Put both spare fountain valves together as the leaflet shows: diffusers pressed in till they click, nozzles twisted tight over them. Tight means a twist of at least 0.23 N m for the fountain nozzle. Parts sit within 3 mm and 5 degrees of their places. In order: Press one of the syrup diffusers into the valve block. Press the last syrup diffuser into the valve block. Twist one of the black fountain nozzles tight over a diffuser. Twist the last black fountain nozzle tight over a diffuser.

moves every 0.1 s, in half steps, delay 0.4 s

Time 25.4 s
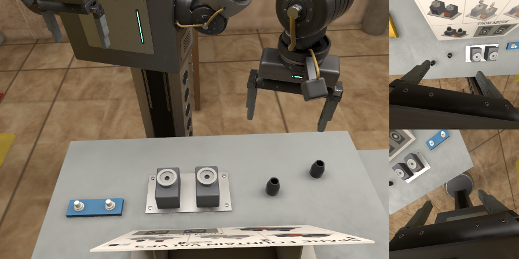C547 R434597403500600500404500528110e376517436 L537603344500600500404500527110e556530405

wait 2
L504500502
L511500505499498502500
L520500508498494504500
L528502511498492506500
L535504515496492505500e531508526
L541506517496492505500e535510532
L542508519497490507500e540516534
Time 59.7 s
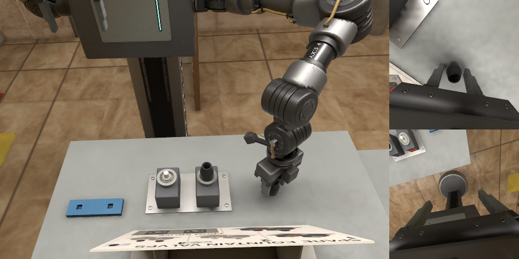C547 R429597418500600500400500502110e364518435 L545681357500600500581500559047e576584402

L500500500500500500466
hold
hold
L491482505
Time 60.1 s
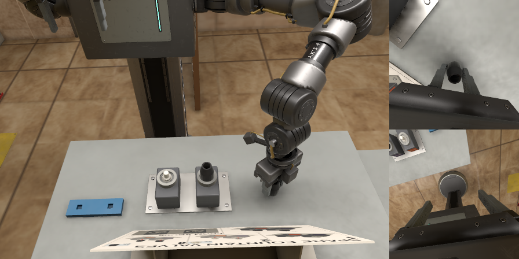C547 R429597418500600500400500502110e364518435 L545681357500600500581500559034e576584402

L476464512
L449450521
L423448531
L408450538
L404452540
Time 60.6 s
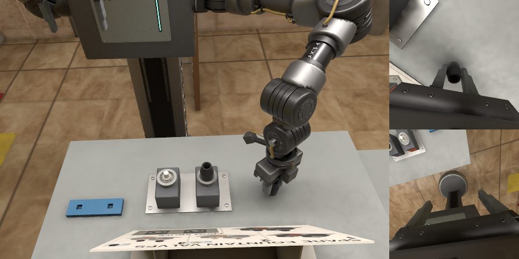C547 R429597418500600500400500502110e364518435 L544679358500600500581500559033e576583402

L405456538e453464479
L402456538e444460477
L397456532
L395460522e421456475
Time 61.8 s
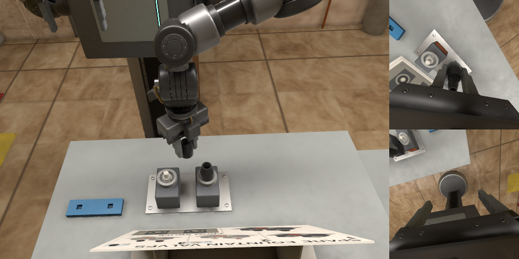C547 R429597418500600500400500502110e364518435 L488654368501600501581499559033e540562390

L503500500
hold
hold
L500514500
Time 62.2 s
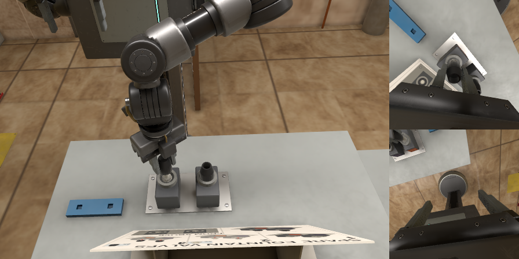C547 R429597418500600500400500502110e364518435 L477654358500600501581499559033e527565387

L502528501
L502534501
L502532501
L500526500
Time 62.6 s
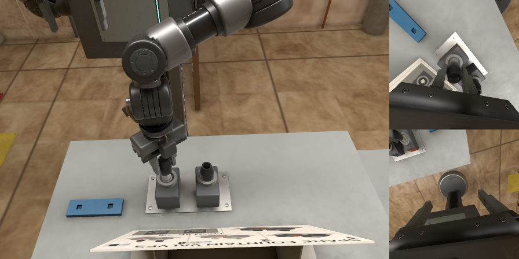C547 R429597418500600500400500502110e364518435 L477654357500600501581500559033e528565387

L500520500500504500500
L500510500500530500500
L500506500500562500500e490488503
L501506498500590500500
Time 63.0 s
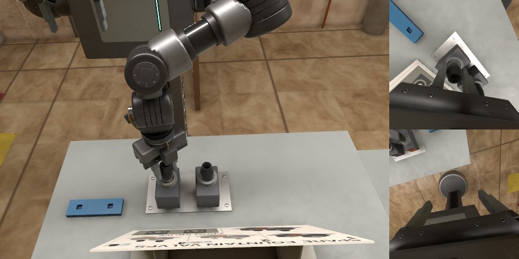C547 R429597418500600500400500502110e364518435 L478661358500600501581500559033e528569385

L501506498500606500500
L501506498500616500500
L501506498500616500500e485476509
L500504500500616500500
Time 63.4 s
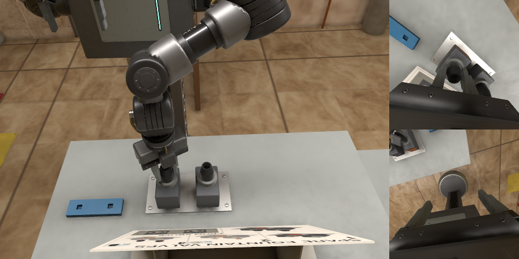C547 R429597418500600500400500502110e364518435 L477663358500600500591500540033e527569385

L500504500500612500500
L500504500500598500500e497498500
L500502500500576500500
L500498500500544500500
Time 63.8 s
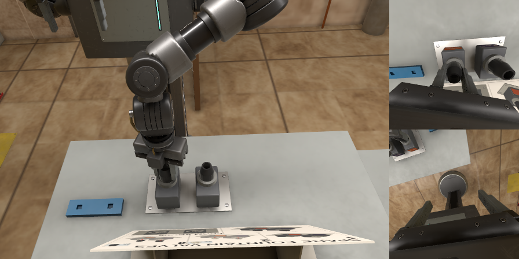C547 R429597418500600500400500502110e364518435 L478663358500600500593500462033e524564387

L500494500
L500492500500508500500
hold
hold
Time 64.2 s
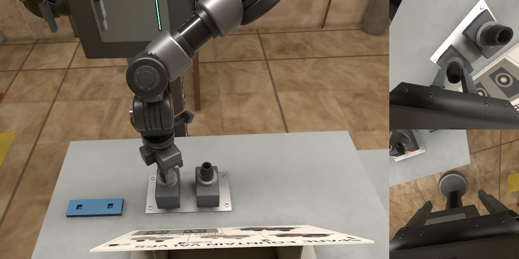C547 R429597418500600500400500502110e364518435 L478663358500600500548500412033e523562388

L500492500500502500514
hold
hold
hold
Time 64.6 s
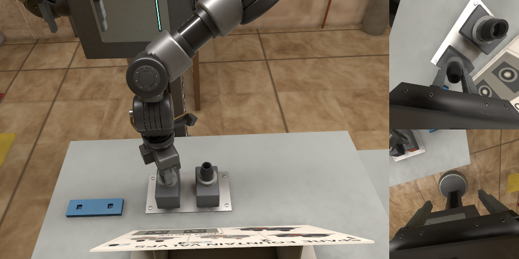C547 R429597418500600500400500502110e364518435 L477663358500600500542500409033e523562388

L502498501500502500533
L506480505
L513458513
L528432529
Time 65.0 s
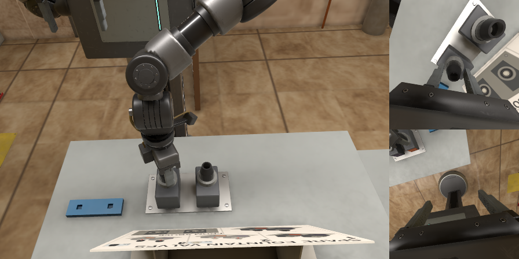C547 R429597418500600500400500502110e364518435 L477662357500600500542500409047e523561388

L541416542
L551408549
L551414549
L544428541
